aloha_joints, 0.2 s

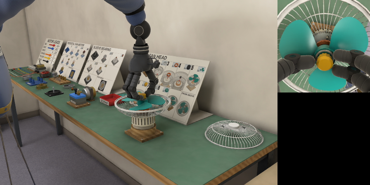R joints 129 52 -133 117 -71 16 -54, 669 -373 158, 0 1 -100, -92 -40 0, 29, tips 0 -26 159, 15 25 160, -15 25 160. Torso joints 626. Base. Camera 278 -1352 490, 34 90 -28, 93 -37 -4
[2.251, 0.910, -2.313, 2.041, -1.232, 0.272, -0.951, 0.19, 0.000, -0.026, 0.159, 0.015, 0.025, 0.160, -0.015, 0.025, 0.160, 0.626, 0.000, 0.000, 0.000]

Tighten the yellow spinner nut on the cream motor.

[2.277, 0.898, -2.347, 2.048, -1.207, 0.276, -1.361, 0.19, 0.000, -0.026, 0.159, 0.015, 0.024, 0.160, -0.015, 0.026, 0.160, 0.624, 0.000, 0.000, 0.000]
